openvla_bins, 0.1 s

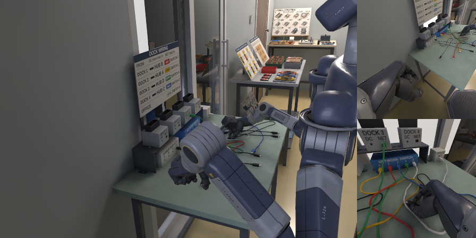R 285 93 1571, -47 88 8, -45 -32 83, 1, tips 16 33 124, 17 54 125, 7 44 64, -10 42 57, -22 41 52. L 54 163 756, 34 75 57, 64 26 -72, 14, tips 15 -26 124, 16 -68 126, 6 -43 74, -10 -41 66, -21 -39 59. Base. Camera 714, -6 -92 -38

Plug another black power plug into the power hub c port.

128 128 128 128 128 128 24 128 124 129 128 133 129 128 128 130 128 128 128 127 129 126 128 128 128 128 128 128 38 128 128 128 128 128 128 128 128 128 128 128 128 128 128 128 128 128 128
